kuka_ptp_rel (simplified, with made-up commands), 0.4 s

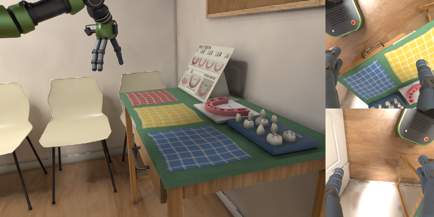R joints 31 -23 133 -22 -76 -147, 299 -403 1031, 0 0 -100, -42 91 0, 126, tips 0 -75 146, 12 74 147, -12 74 147. L joints 32 -23 133 -22 -75 -147, 299 398 1033, 0 0 -100, 42 91 0, 126, tips 0 75 145, 12 -74 147, -12 -74 147. Torso joints 795. Base. Camera 463 -527 1147, 2 95 -30, 100 -3 -4

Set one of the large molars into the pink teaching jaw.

R: PTP_REL {A1 0.62, A2 0.19, A3 -0.25, A4 0.45, A5 0.20, A6 -0.52}
L: PTP_REL {A1 -0.57, A2 -0.25, A3 0.31, A4 -0.41, A5 -0.16, A6 0.49}
SET_base({forward -1.6, left 103.9, turn_left 5.09})
